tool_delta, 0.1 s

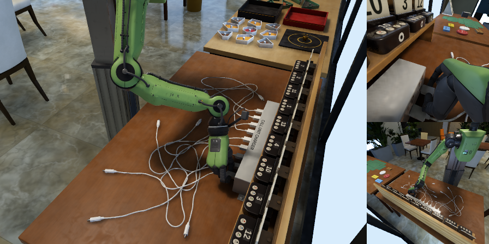R 151 712 569, 39 91 -11, -41 7 -91, 5, tips 15 33 106, 19 62 109, 6 45 63, -10 43 55. Base. Camera 1536, 0 65 76, 100 -1 0

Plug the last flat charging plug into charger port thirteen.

R506498502500500499495t505516491i503482489m500499500r500500500 B500500500
